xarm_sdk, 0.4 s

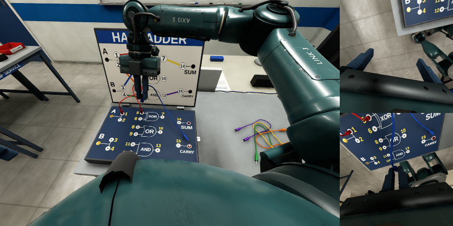R 427 -27 256, -29 16 -94, -47 -88 -1, 11. L 349 321 274, 1 -1 -100, -74 -68 0, 110. Base. Head -17 50. Camera 103 -23 534, 61 -19 -77, -30 -95 0
right.set_servo_cartesian([427.5, -26.9, 256.0, -179.6, 19.6, -28.1])
right.set_gripper_position(82)
left.set_servo_cartesian([348.5, 321.0, 274.4, 179.9, -0.6, -47.4])
left.set_gripper_position(850)
base.move(0.0, 0.0, 0.0)
head.move(-17.4, 49.9)

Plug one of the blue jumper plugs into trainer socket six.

right.set_servo_cartesian([477.1, -0.2, 177.9, -179.8, -11.6, -21.8])
right.set_gripper_position(0)
left.set_servo_cartesian([348.5, 321.2, 274.5, 179.9, -0.6, -47.4])
base.move(0.0, -0.1, 0.0)
head.move(-17.3, 49.9)
